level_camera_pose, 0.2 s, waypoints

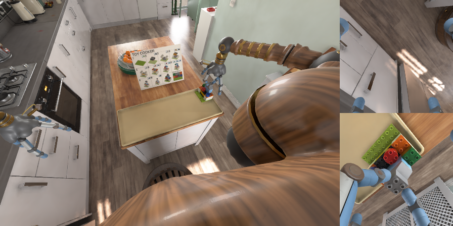R 316 624 661, -1 100 0, 93 0 38, 34, tips 0 -26 178, 118 0 176, 0 28 178, -118 0 176. L -683 603 216, 0 100 0, 91 0 42, 195, tips 0 110 179, 110 0 179, 0 -110 179, -110 0 179. Camera 766, 0 85 52, 100 0 0
R579656415499600500593500538034t500500500i500500500m500500500r500500500 L329651304500600500591500542195t500500500i500500500m500500500r500500500

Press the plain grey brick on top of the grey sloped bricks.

R579656415499600500593500538053t500490501i521500488m500509500r479500488
